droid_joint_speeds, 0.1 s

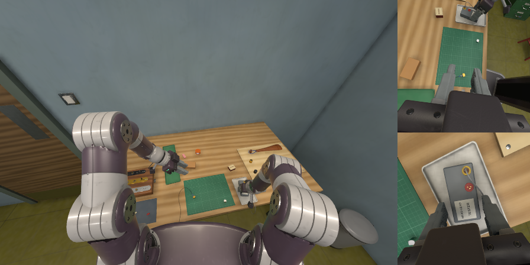R joints 20 21 82 68 -31 -11 13, 393 -289 41, 31 -1 -95, -4 -100 0, 62. L joints 7 17 20 119 65 47 -144, 386 78 293, 6 -65 -75, -99 -14 4, 30. Torso joints 816. Base. Camera 25 0 897, 72 1 -69, 2 -100 0

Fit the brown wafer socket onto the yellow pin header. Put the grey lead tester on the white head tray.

[-0.02, -0.60, -0.04, 0.62, -0.04, 0.02, 0.06, 0.34, 0.00, 0.00, 0.00, 0.00, 0.00, 0.00, 0.00, 0.68, 0.000, 0.000, 0.000, 0.00]
